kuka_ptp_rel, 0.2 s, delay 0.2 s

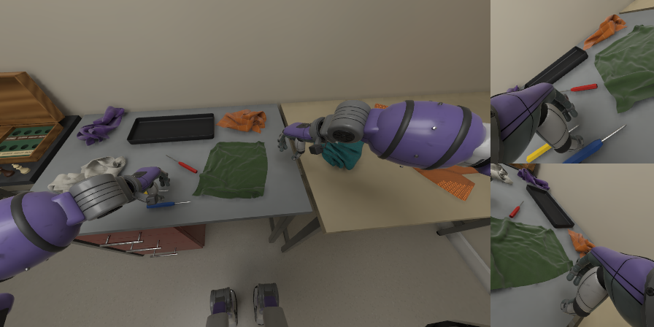R joints 87 64 -85 116 53 -47 32, 478 -183 913, 0 0 -100, 86 50 0, 34, tips 15 22 124, 24 72 126, 6 71 125, -10 40 66. L joints 39 68 -49 129 21 -62 65, 399 242 855, 0 0 -100, -100 1 0, 34, tips 15 -23 124, 24 -72 125, 6 -72 125, -10 -40 66. Torso joints 465. Base. Head -5 55. Camera 142 -6 1342, 57 -5 -82, -9 -100 0

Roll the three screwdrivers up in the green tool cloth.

R: PTP_REL {A1 0.01, A2 0.00, A3 0.01, A4 0.13, A5 -0.08, A6 -0.09, A7 0.13}
R: GRIP(34.3)
L: PTP_REL {A1 0.14, A2 -0.04, A3 0.02, A4 -0.14, A5 0.39, A6 -0.13, A7 -0.09}
